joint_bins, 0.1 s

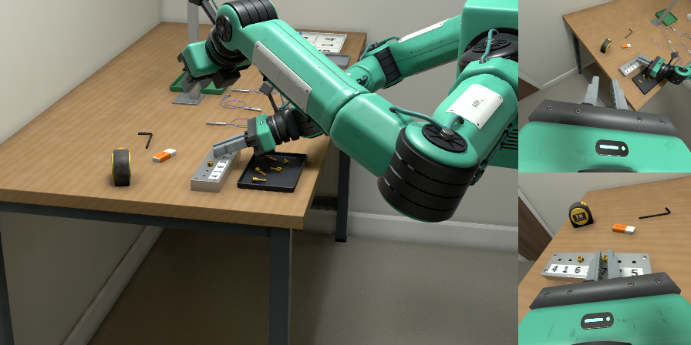R joints 59 29 -86 109 -8 -60 -99, 650 -2 844, 88 32 -35, 35 -94 0, 11. L joints 74 85 -54 120 -78 57 0, 547 360 1110, 60 -49 -63, -59 -80 5, 22. Torso joints 570. Camera 9 1623 1534, 29 -87 -39, -95 -32 1

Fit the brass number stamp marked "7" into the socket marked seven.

128 128 128 128 128 128 128 0 128 128 128 128 128 128 128 51 128
